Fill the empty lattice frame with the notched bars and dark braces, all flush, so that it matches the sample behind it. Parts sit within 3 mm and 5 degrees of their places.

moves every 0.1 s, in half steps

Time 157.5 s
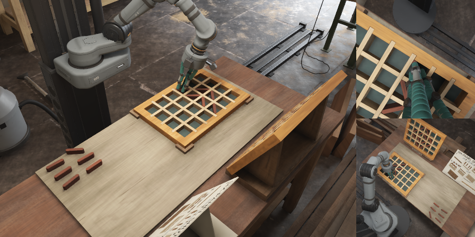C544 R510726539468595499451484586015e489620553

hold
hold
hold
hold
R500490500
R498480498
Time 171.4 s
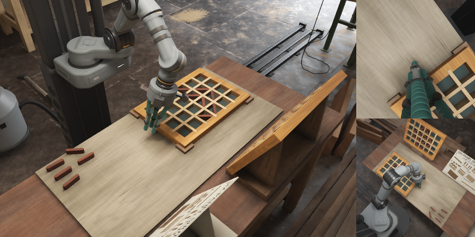C544 R477720468471595488424485564021e471615514

R401498453500480500500
R401498453498480500500
R401500453498480502500
R401500451500480502500
R403500451500482502500
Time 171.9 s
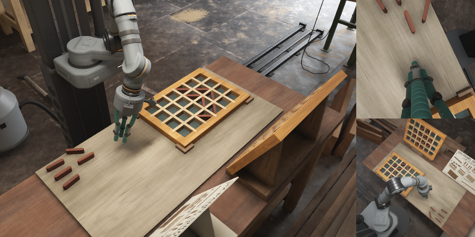C544 R450720455474595483413485548021e456610508

R401498451498484500500
R403500455498486500500
R412502458500488500500
R424506463500490502500
R443510471498492502500
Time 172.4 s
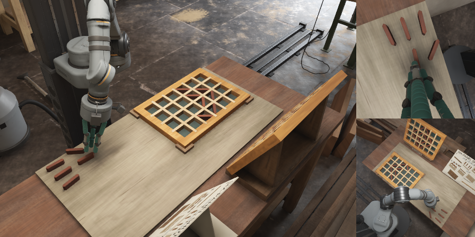C544 R428721444476595480408485537021e443610499

R462512481
R481512492500498500500
R491510495
hold
hold
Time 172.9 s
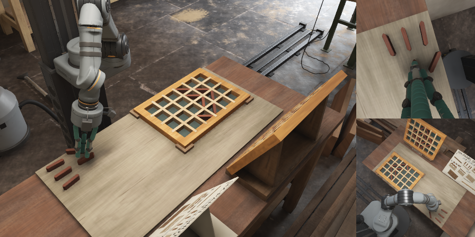C544 R421724440477595479407485534021e439611496

hold
hold
hold
R500508500
R500518500
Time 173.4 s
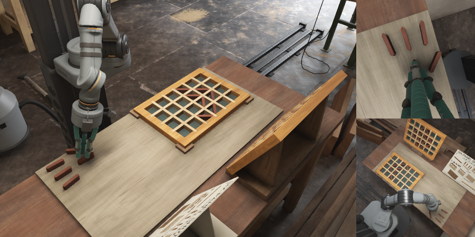C544 R421725440477595479407484534021e439611495

R500520500500502500500
R500518500
R500512500
hold
hold
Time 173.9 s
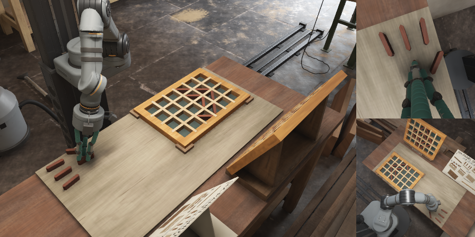C544 R421728440476595479408484535021e440613493

R500500500500500500488
hold
hold
hold
hold
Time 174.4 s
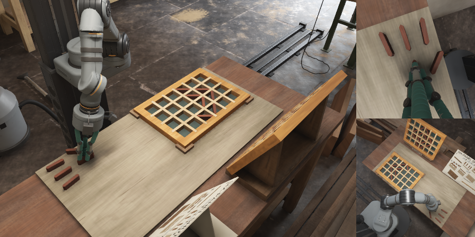C544 R421728440476595479408484535015e440613493

hold
R500500500500500500504
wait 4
R500490500
R500478500
R500462500
R502454502
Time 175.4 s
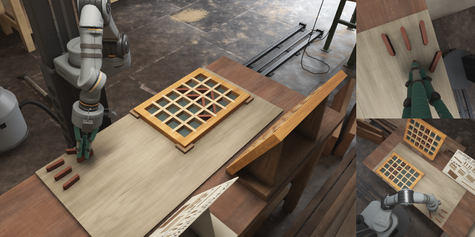C544 R421724440476595479408484535015e440611496

R515458511500502500500
R534470523500506500500
R558480537500510500500
R577488549502512500500
R585496556502514500500
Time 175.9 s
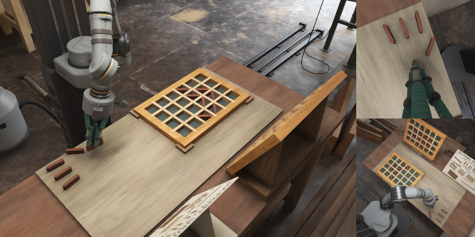C544 R430716446476595480409485540015e446607506

R588500558502516498500
R590502558502518498500
R590502558502520498500
R590502558502520496500
R590500560502520496500
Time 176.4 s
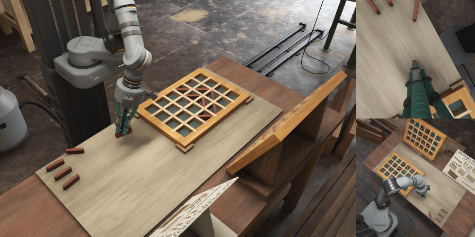C544 R456716464474595485418486556015e457608515

R590500558502520498500
R590502558502520498500
R589502556502520496500
R589502556502520496500
R590500558502520496500
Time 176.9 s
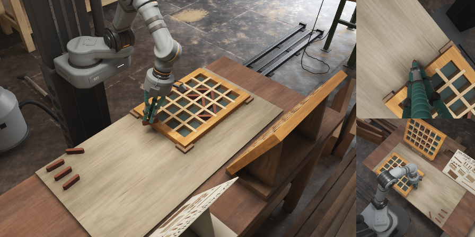C544 R480716480474596491430487570015e469611522

R590500560502520496500
R590502558502520496500
R592502558502518496500
R589502556502516498500
R587502556502516498500
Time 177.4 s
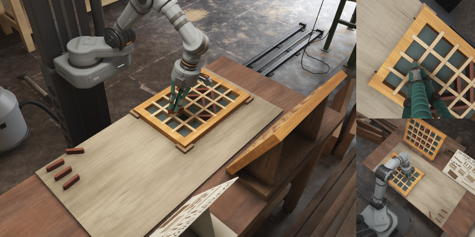C544 R502716494475597496442488580015e482616527

R579504551500514496500
R566508542500510496500
R547512530502506498500
R532514519502504498500
R517512509
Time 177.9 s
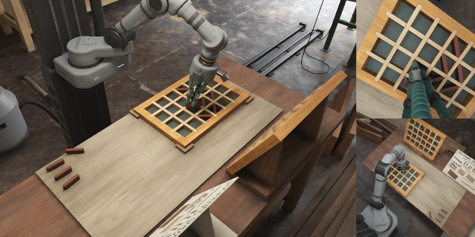C544 R521719506475597499450488586015e491622530

R506508503
R502504500
hold
hold
hold
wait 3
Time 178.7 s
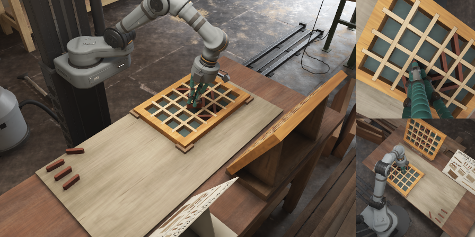C544 R522720507476597499450488586015e492623530

R500504500
R498508500
R496510500
R494508501
R494506501
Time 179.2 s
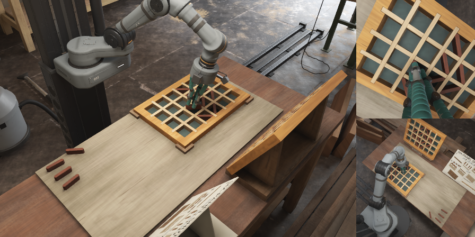C544 R521722507476597499450488586015e492623530

R498506500
R502508500500500502500
R502510500499500506500
R504510500499500508500
R504510500501500508500
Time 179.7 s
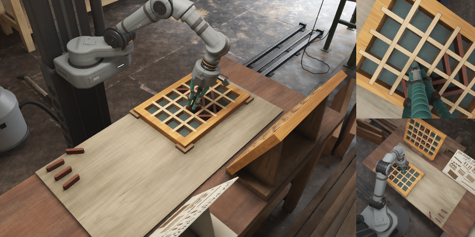C544 R521724507472596499451487586015e494626530

R502510500501500506500
R500510498501500506500
R500510500
R502510500
R500508500
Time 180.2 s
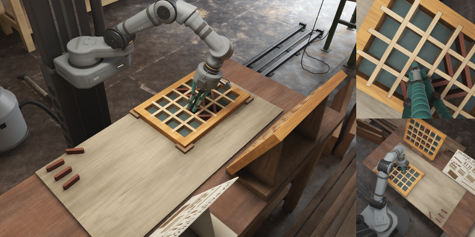C544 R521726507468595499451484586015e497629528

hold
hold
hold
hold
R500500502500500500515
R500500502500500500506
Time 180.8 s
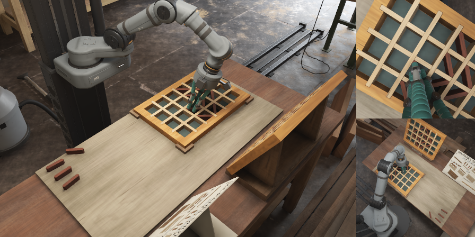C544 R521727507469595499451485586015e497629528

hold
hold
hold
hold
R500490498
R498480496
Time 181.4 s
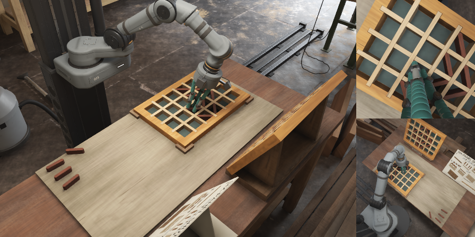C544 R521725507469595499451485586021e497629529

R481472490
R460472482
R435480468
R416488457500498502500e451468490
R405494452
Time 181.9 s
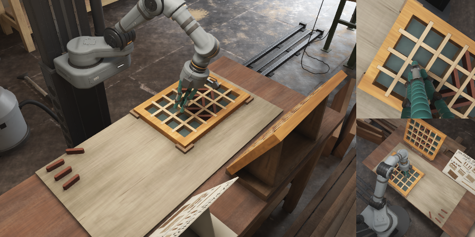C544 R506720499469595499451485586021e488621527

R401498453
R399500451498498500500
R401500451498496500500
R401498453500496502500
R399500449
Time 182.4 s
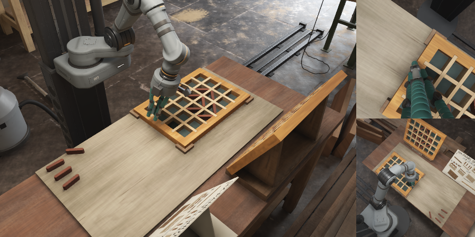C544 R482720487469595498449485585021e473614522

R401500449500498502500
R401500451
R401498453498498502500
R401500451498496502500
R399500449
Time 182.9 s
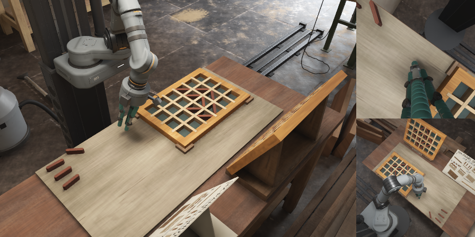C544 R452720472469595497447485583021e460610514

R401500451500498500500
R401498451500498500500
R399498451
R401500451498498502500
R401502451
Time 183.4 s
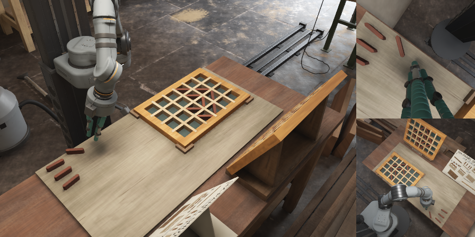C544 R425720458469595497445485582021e446609504

R412502456498498502500
R422506461
R443510471
R460512482
R481512490500498500500
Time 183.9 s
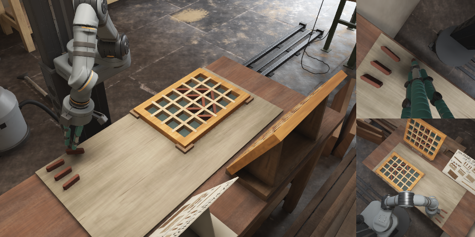C544 R409722450469595497445485582021e437611495

R494510497
R500504498
hold
R500500500
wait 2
R500504500
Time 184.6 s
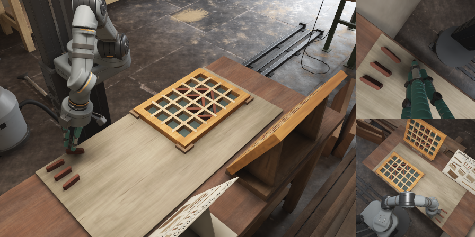C544 R408724450469595496444485581021e436612494

R500510500500502500500
R500512498
R500512498
R502514500
R502514502
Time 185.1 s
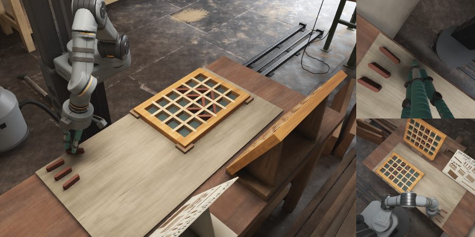C544 R408727450469595497445485582021e436614492

R500510500
hold
hold
R500500500500500500488
hold
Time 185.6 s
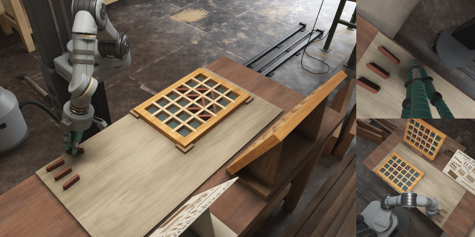C544 R408728450469595497445485582019e436615491

hold
hold
hold
hold
R500500500500500500504
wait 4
R500490500
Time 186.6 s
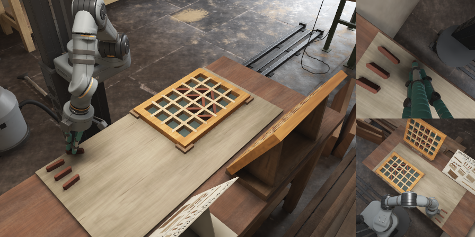C544 R408728450469595497445485582015e436615491

R500478500
R500462500
R502454502500498500500
R517458510500494500500
R536470523500488500500
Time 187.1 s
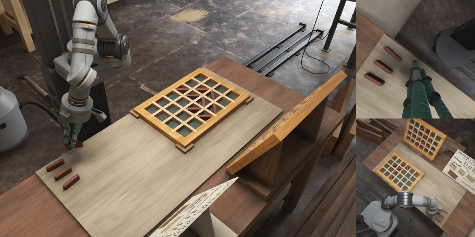C544 R409720450469595496444485581015e437610497

R560482539502480500500
R577490549502474500500
R585496554502470500500
R589498556504466498500
R587500556504464498500
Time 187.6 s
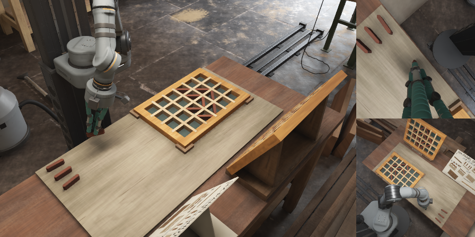C544 R427716462470595489427485566015e446605514

R583502555504464498500
R581502551502464498500
R579500549502464498500
R577500549504464498500
R575502549504464498500
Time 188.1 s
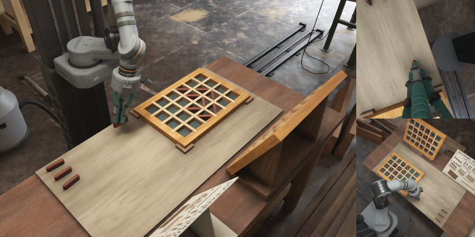C544 R451716477477596482408484535015e453603528

R575502547504464498500
R575500547502464498500
R575500547502464498500
R575500547504462498500
R579502549504462496500e515504537
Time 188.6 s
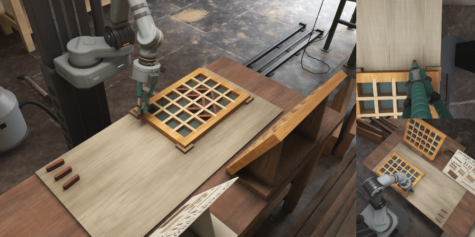C544 R472716490485596477401485501015e457603539

R581502549502464496500
R581500555502464498500
R585500554502464498500
R587502554504464498500
R587502556504466498500
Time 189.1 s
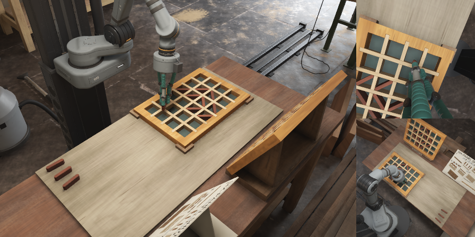C544 R492716503494597475405486471015e463604547

R581504553502472498500
R568508544502478498500
R551512533502486496500
R534512521502492496500
R517510510
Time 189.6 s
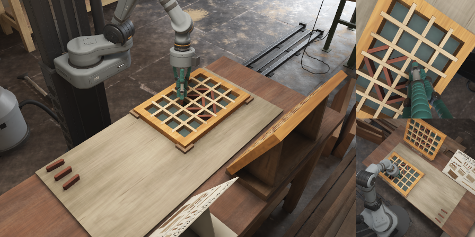C544 R510719516500597476414488451015e471607551

R506508503500498500500
R502506500
hold
hold
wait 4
R500502500
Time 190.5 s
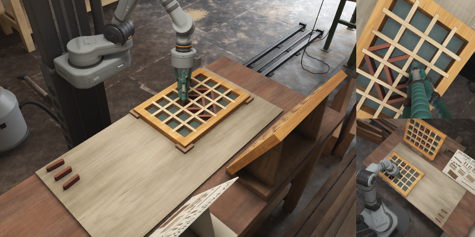C544 R511720516500597476414488450015e472607550

R500506500
R500510498
R499508494
R499508494
R500508496
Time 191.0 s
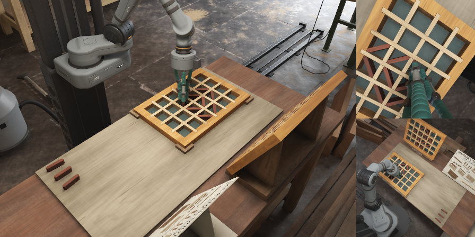C544 R511721515500597476414488450015e473608549

R500508500498500500500
R498508504494500501500
R498510504492500499500
R500510504492500499500
R500510504494500501500
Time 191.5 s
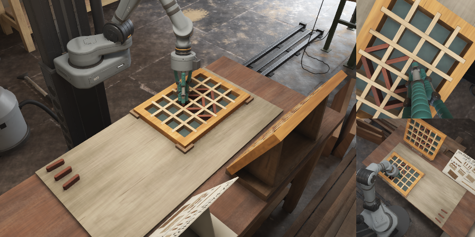C544 R511724516501596471414486451015e475609552

R500510502494500501500
R500510502
R500508502
R500506500
R498504500
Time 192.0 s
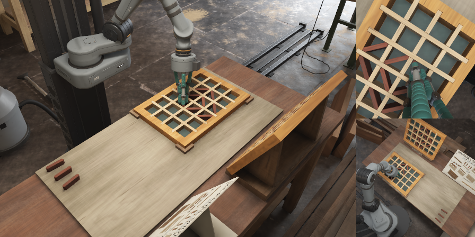C544 R511726516501595468414485451015e477611553

hold
hold
R500500500500500500514
R500500500500500500506
hold
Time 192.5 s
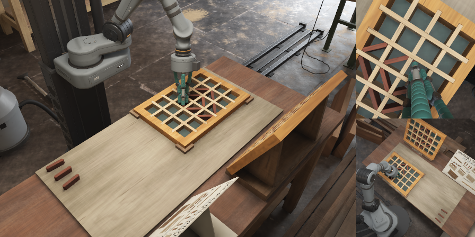C544 R511727516501595468414485452018e476611553

hold
R500500500
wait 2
R500490500
R498478496
R484474483500502500500
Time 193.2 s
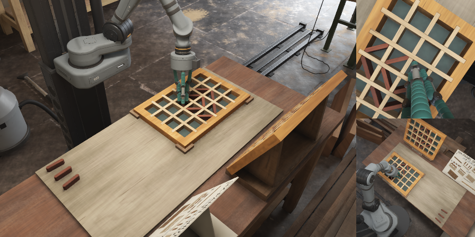C544 R511724516501595468414485452021e475610553

R469476467500506500500
R449482446500508502500
R433490430500512502500
R424496421500514500500
R422498419500514500500
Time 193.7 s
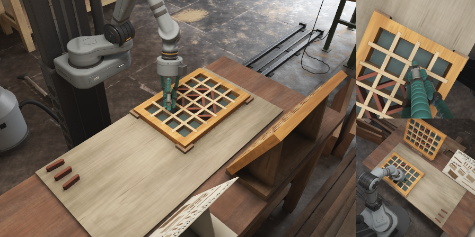C544 R495720498498595469410485460021e467606546

R422498419500516500500
R424500419500518500500
R422500419498518502500
R420500419498518502500
R422498421500518500500
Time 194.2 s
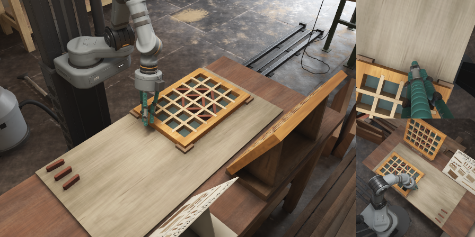C544 R473720477493595470404485475021e459605531

R422498419500518500500
R422498419498518502500
R420500417498520502500
R420500419498520500500
R420500417498520500500
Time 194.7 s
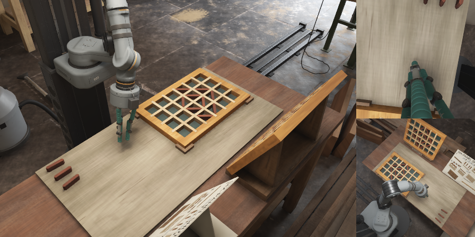C544 R452720455487595472401485492021e452606514

R420498419500518500500
R422498419500516500500
R422500419498516500500
R420500419498516502500
R422500419498516502500
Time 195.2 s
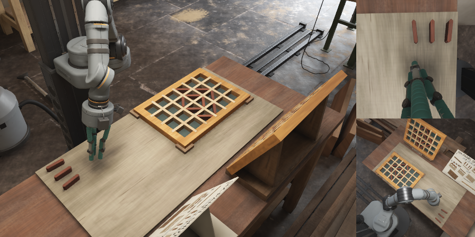C544 R431720433483595475402484508021e442609496

R422500419498514500500
R429502428498512500500
R436506438498510500500
R455510452498506500500
R469514467498504500500
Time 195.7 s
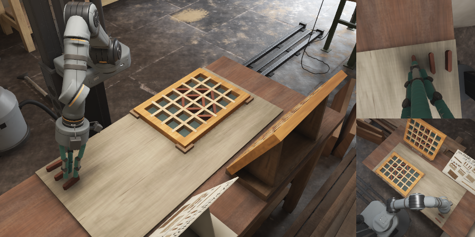C544 R415722416481595476403484517021e432615480

R484512483
R493508493
hold
R500502500
hold
hold
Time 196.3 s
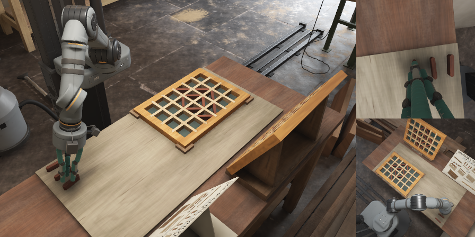C544 R414724414480595476403484518021e431617478

hold
R500504500
R500508500
R502510498
R502512498
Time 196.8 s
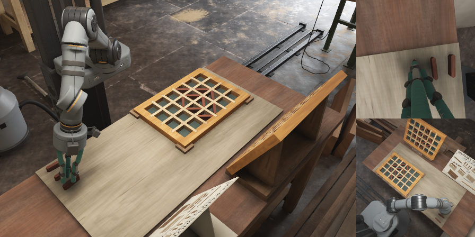C544 R414726414480595476403484518021e431618477

R500514500
R500514502
R500510500
hold
hold
R500498500500500500488
